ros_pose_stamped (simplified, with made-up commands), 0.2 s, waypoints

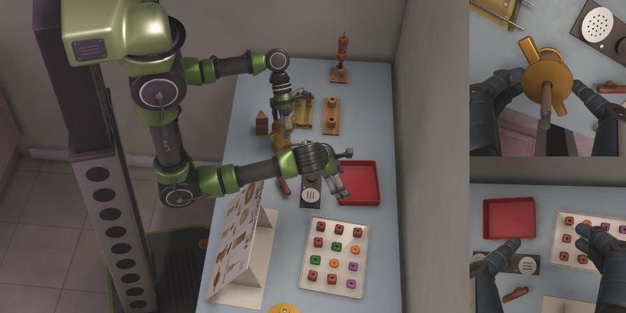R 552 -180 944, 49 -8 -87, -17 -99 0, 74, tips 0 -46 145, 12 45 147, -12 45 146. L 454 135 872, 1 1 -100, 7 -100 -1, 61, tips 0 39 145, 12 -38 146, -12 -39 146. Base. Camera 89 -1246 2409, 9 64 -76, 98 -18 -3
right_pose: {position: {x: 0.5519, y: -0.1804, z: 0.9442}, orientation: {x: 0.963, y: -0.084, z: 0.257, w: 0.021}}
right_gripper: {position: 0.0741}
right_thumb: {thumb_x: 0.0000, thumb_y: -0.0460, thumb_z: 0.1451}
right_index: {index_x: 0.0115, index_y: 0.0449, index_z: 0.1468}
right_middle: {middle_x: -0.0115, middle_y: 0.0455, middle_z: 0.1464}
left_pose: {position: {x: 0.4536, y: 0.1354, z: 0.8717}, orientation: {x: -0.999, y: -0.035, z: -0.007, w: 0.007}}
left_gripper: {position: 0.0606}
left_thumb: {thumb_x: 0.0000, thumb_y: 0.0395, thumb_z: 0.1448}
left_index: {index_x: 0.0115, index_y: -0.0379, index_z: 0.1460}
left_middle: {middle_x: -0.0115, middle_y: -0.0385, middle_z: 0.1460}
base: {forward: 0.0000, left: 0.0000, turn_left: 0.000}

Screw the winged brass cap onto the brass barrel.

right_pose: {position: {x: 0.5521, y: -0.1802, z: 0.9442}, orientation: {x: 0.963, y: -0.084, z: 0.256, w: 0.021}}
right_gripper: {position: 0.0744}
right_thumb: {thumb_x: 0.0000, thumb_y: -0.0461, thumb_z: 0.1448}
right_index: {index_x: 0.0115, index_y: 0.0451, index_z: 0.1471}
left_pose: {position: {x: 0.4505, y: 0.1354, z: 0.8707}, orientation: {x: -0.971, y: 0.238, z: -0.001, w: 0.006}}
left_gripper: {position: 0.0461}
left_thumb: {thumb_x: 0.0000, thumb_y: 0.0048, thumb_z: 0.1348}
left_index: {index_x: 0.0115, index_y: -0.0077, index_z: 0.1378}
left_middle: {middle_x: -0.0115, middle_y: -0.0093, middle_z: 0.1387}
base: {forward: -0.0001, left: 0.0001, turn_left: 0.000}
